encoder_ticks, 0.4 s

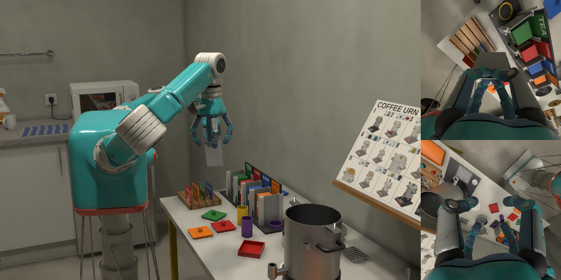R joints 110 99 -69 111 125 -114 -45, 312 -392 478, 0 0 -100, 0 100 0, 60, tips 0 -37 123, 36 0 123, 0 36 123, -36 0 123. L joints 78 79 -63 108 -80 91 68, 439 336 289, 4 -3 -100, 94 35 2, 1, tips 0 7 121, 8 0 122, 0 -7 123, -7 0 122. Torso joints 452. Base. Camera 105 -1593 784, 16 96 -24, 98 -17 -2
3303,3169,1265,3312,3468,749,1532,60,0,-37,123,36,0,123,0,36,123,-36,0,123,2932,2945,1336,3281,1143,3086,2820,1,0,7,121,8,0,122,0,-7,123,-7,0,122,452,0,0,2048

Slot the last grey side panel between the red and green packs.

3303,3169,1265,3312,3468,749,1532,60,0,-37,124,37,0,123,0,37,123,-36,0,123,2973,2818,1306,3145,1085,3099,2997,0,0,-15,104,-25,0,91,0,28,89,28,0,89,452,0,0,2048
